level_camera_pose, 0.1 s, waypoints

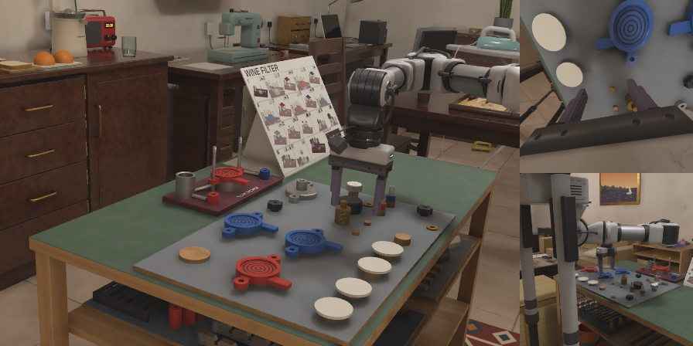R 208 407 1110, 0 100 1, -88 0 47, 72. Base. Camera 497, 2 31 95, 100 -6 0
R552602528500600501412500547072 B500500500

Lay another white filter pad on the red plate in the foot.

R561605517501600501413500550072
